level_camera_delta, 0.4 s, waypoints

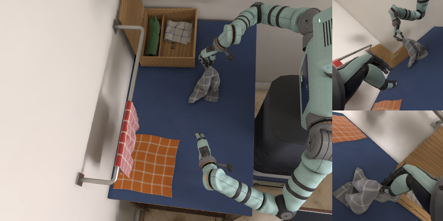R 76 1204 714, 4 99 -15, -99 6 12, 0, tips 11 31 105, 19 41 105, 3 44 106. L 30 1232 371, -17 82 55, 26 58 -78, 30, tips 13 -18 104, 18 -61 105, 3 -61 105. Base. Camera 1364, -8 92 38, 100 9 0

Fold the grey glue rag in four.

R510519520499501498500t504516494i498490495m501494497 L500500500t500501500i500499500
